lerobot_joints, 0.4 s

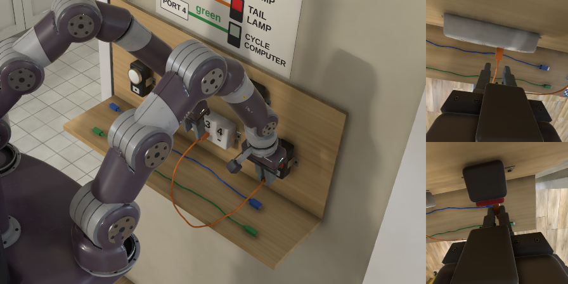R joints 9 31 6 107 8 19 -17, 515 -252 113, 29 0 -96, 1 -100 0, 13. L joints -31 34 4 97 -19 30 47, 501 -31 141, 31 0 -95, 1 -100 0, 29. Torso joints 724. Base. Camera -521 -880 1225, 60 47 -65, 65 -76 6
{"right_j1.pos": 9.2, "right_j2.pos": 31.3, "right_j3.pos": 6.3, "right_j4.pos": 106.6, "right_j5.pos": 8.4, "right_j6.pos": 19.2, "right_j7.pos": -17.3, "right_grip.pos": 14, "left_j1.pos": -30.9, "left_j2.pos": 34.0, "left_j3.pos": 4.2, "left_j4.pos": 97.1, "left_j5.pos": -19.2, "left_j6.pos": 30.1, "left_j7.pos": 46.6, "left_grip.pos": 31, "t1.pos": 724.0, "forward.pos": 0.0, "left.pos": 0.0, "turn_left.pos": 0.0}

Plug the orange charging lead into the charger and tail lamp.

{"right_j1.pos": 9.0, "right_j2.pos": 32.5, "right_j3.pos": 5.9, "right_j4.pos": 104.9, "right_j5.pos": 7.8, "right_j6.pos": 20.1, "right_j7.pos": -16.4, "right_grip.pos": 0, "left_j1.pos": -30.9, "left_j2.pos": 34.1, "left_j3.pos": 4.2, "left_j4.pos": 97.1, "left_j5.pos": -19.1, "left_j6.pos": 30.1, "left_j7.pos": 46.6, "left_grip.pos": 31, "t1.pos": 724.0, "forward.pos": -0.1, "left.pos": 0.0, "turn_left.pos": 0.0}
